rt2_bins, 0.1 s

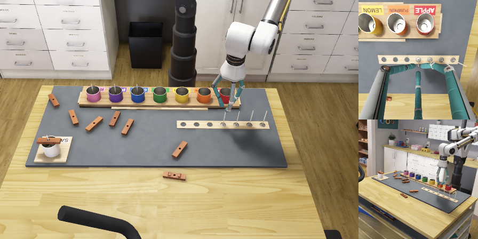R 302 -574 975, 0 0 -100, 97 -24 0, 17, tips 0 -15 200, 13 7 199, -13 7 200. Base. Camera 334 -1473 1818, -15 67 -72, 97 26 3

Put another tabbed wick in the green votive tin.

0 128 128 125 128 128 128 231 128 128 128 128 128 128 128 128 128 128 128 128
